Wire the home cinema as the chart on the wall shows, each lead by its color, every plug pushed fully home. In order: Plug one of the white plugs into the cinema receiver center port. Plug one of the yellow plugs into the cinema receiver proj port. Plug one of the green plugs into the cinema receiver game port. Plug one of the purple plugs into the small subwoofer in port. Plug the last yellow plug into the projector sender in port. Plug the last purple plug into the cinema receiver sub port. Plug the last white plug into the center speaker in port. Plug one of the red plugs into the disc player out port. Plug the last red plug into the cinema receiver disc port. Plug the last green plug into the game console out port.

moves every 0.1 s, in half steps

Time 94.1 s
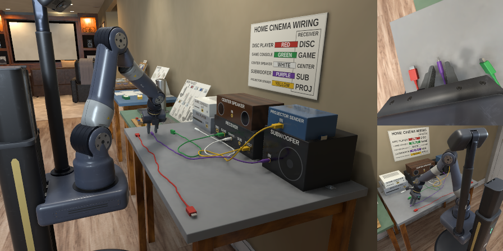C515 R451602591484589544594500535027e428491513

R500518502
R500510500
hold
R500506500500500500473
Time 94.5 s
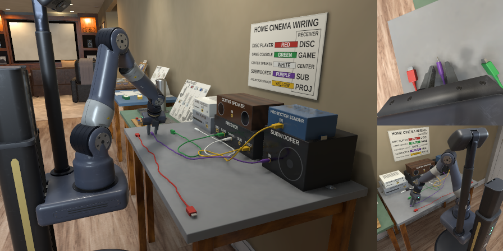C515 R451603591484588544594500535027e429491514

hold
hold
hold
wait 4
R500500498
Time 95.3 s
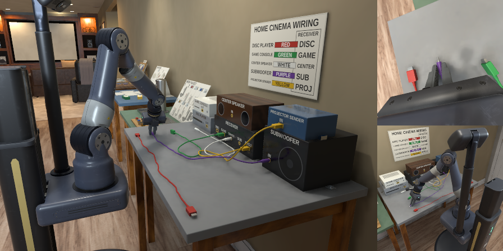C515 R451603591484588544594500535011e429491514

R501492494
R505472489498504500500
R512452483500508500500
R521436476500516500500
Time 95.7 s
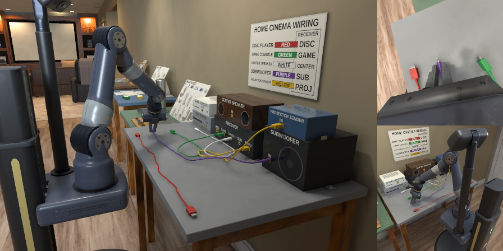C515 R452598589485588544595500532011e427490510

R532426470500524500500
R541420462500530498500
R549418457500536500500
R556424452500538500500
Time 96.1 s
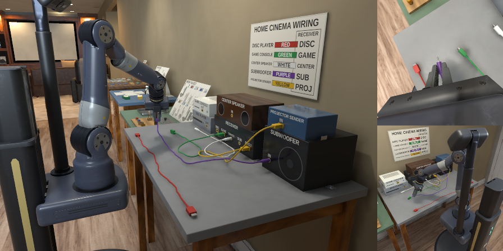C515 R461581582495588547599500511011e419486497

R563432445500538500500
R569444442498538500500
R576454438498538500500
R578470437500538500500
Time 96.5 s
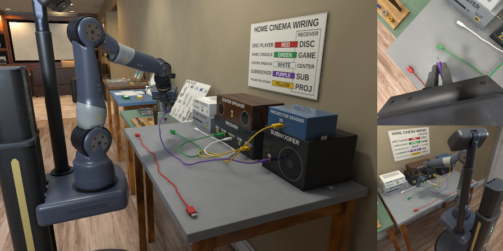C515 R476568570508589546598500482011e414485488

R580480433500538498500
R583490431498538498500
R585498431498538500500
R585504431500538500500
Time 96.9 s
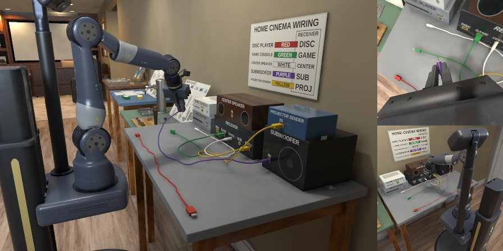C515 R493565555521589542589500455011e414485488

R585510429500538498500
R581518431498538498500
R579528431498540500500
R572540432500538500500
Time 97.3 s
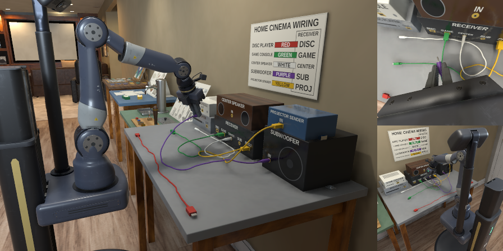C515 R511569540532589534573500431011e420485490

R570552434500538498500
R563560441498538498500
R563568447498538500500
R561568461500532500500
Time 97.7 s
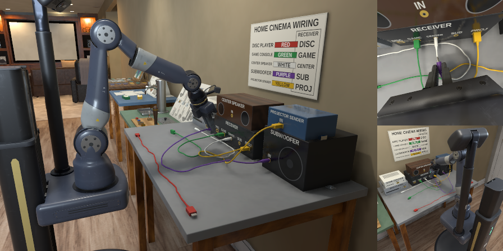C515 R524579529539589525554500416011e432487492

R560564471500528500500
R548550484500518500500
R539540491500510498500
R527524497498506498500
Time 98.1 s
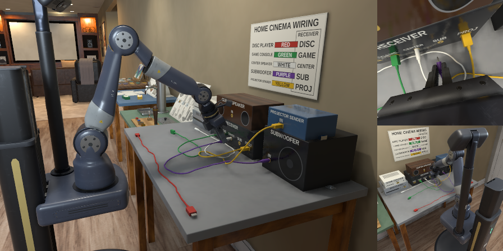C515 R537593523543589518537500407011e445492495

R516512500
R506504501500500500500
hold
hold
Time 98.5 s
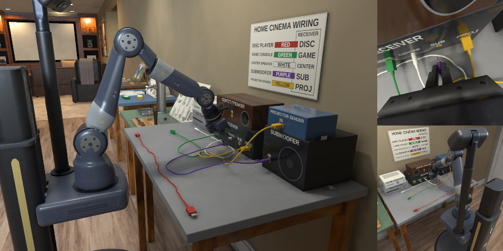C515 R539595523543589517536500407011e447493495

hold
hold
hold
R498500500
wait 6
R504498496
R513498493
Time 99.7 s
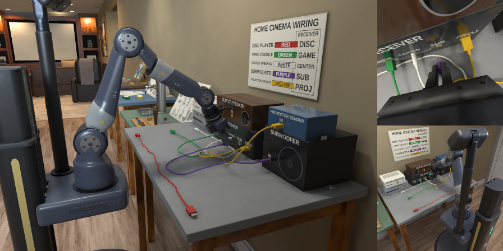C515 R540595523543589517536500407011e447493495

R523498493
R529498495
R526500501
R524498505
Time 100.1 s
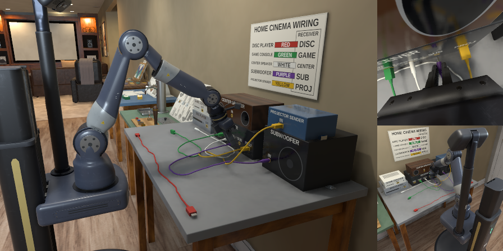C515 R545595523543589517536500407011e451495496

R521498507500500498500
R517498506
R519498506
R521498507502500496500
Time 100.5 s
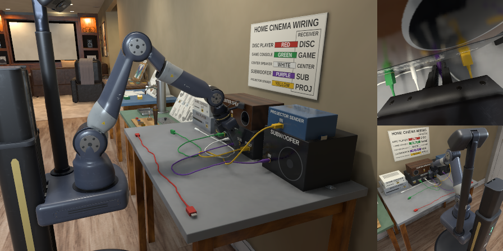C515 R548595524543589517536500407011e454496496

R521498507
R521498507
hold
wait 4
R506498501
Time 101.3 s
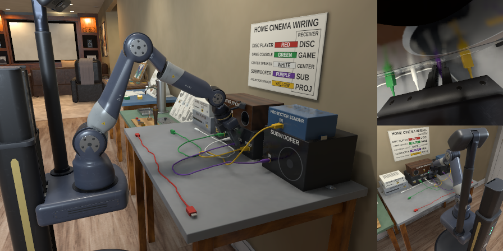C515 R549595524543589517536500407011e455497497

R496498498
R494498497
hold
hold
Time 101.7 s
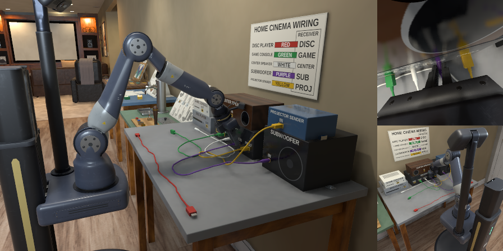C515 R549595524545588518536500407011e454496496

R496496498500500500514
hold
hold
hold
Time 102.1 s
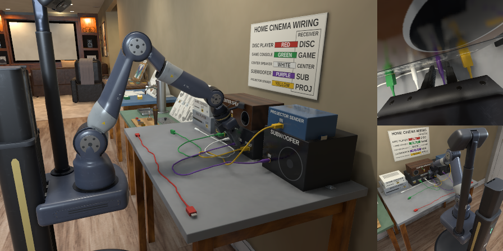C515 R549594524545588518536500407025e454496496

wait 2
R494494497
R490488497
R482478496
R472468497
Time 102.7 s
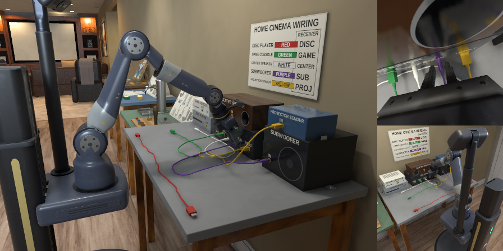C515 R547592524545588518536500407025e451495496

R459460503
R446460512500500500496
R435464525
R425472536500500500497
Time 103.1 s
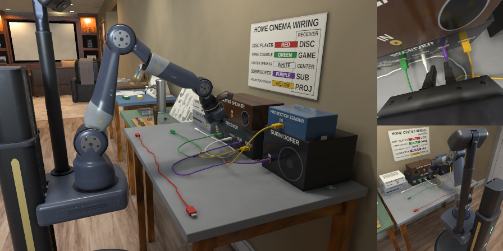C515 R536584526545588517536500407021e439490494

R424484549
R424492562500500500497
R429500574
R436504581
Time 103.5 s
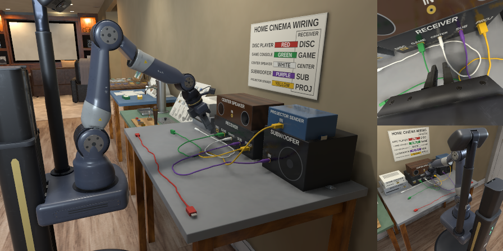C515 R519582540545587517536500407015e429487495

R444504586
R449504591502500500495
R457504596502500498500
R462506598
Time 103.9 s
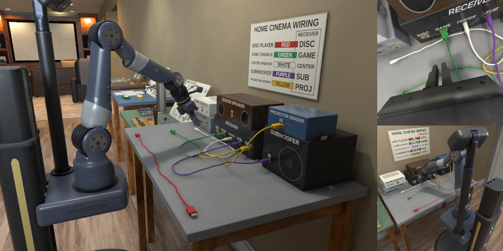C515 R508583559546587517536500407010e427488500

R470508599
R478508600502498500497
R486510601
R497512598500500500495
